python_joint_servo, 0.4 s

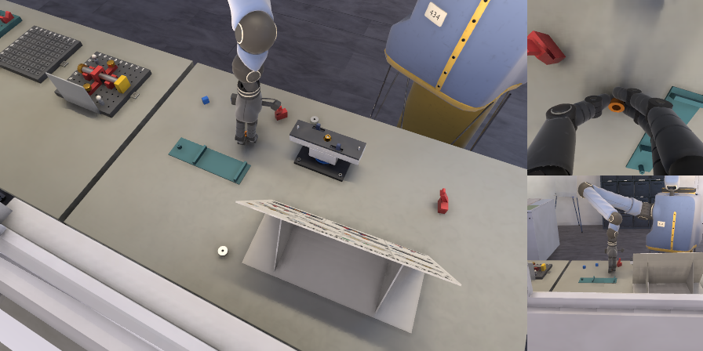R joints 120 35 -124 113 -70 13 126, 724 -213 876, 4 -6 -100, 80 60 0, 10, tips 0 -19 176, 15 5 176, -15 23 178. Torso joints 553. Base. Camera 1088 376 1746, -29 -44 -85, -77 64 -6
arm.servo_j([2.100, 0.614, -2.157, 1.968, -1.217, 0.230, 2.206])
arm.gripper.move(0.010)
arm.move_thumb(0.000, -0.019, 0.176)
arm.move_index(0.015, 0.005, 0.176)
arm.move_middle(-0.015, 0.023, 0.178)
torso.move(0.553)
base.move(0.000, 0.000, 0.000)

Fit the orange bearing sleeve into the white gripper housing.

arm.servo_j([2.100, 0.597, -2.163, 1.989, -1.228, 0.179, 2.247])
arm.gripper.move(0.000)
arm.move_thumb(0.000, -0.014, 0.174)
arm.move_middle(-0.015, 0.014, 0.175)
